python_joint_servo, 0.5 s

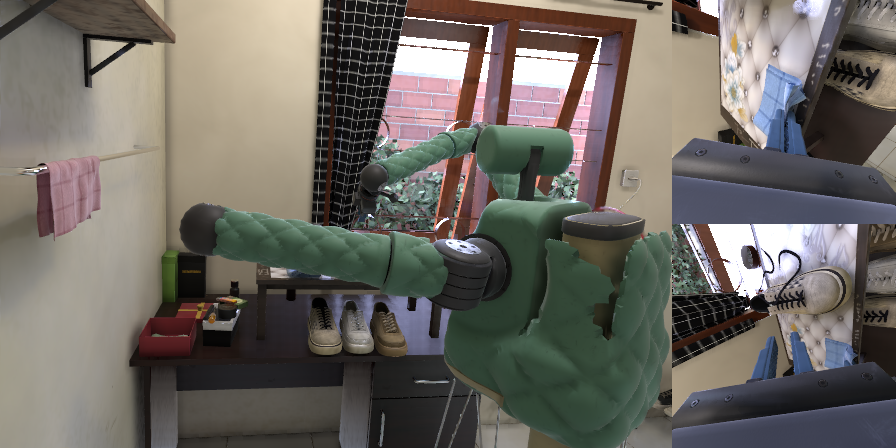R joints 129 28 -111 124 79 -95 33, 675 -69 1181, 59 -39 -71, -59 39 -71, 20. L joints 102 49 -108 123 53 -47 148, 759 93 987, 59 -39 -71, -60 39 -70, 3. Torso joints 628. Base. Camera -454 1101 1457, 72 -67 -19, -67 -74 6
right.servo_j([2.249, 0.484, -1.944, 2.162, 1.386, -1.661, 0.576])
right.gripper.move(0.020)
left.servo_j([1.775, 0.856, -1.888, 2.149, 0.931, -0.823, 2.585])
left.gripper.move(0.003)
torso.move(0.628)
base.move(0.000, 0.000, 0.000)

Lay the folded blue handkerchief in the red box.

left.servo_j([1.762, 0.866, -1.889, 2.160, 0.912, -0.824, 2.590])
left.gripper.move(0.002)
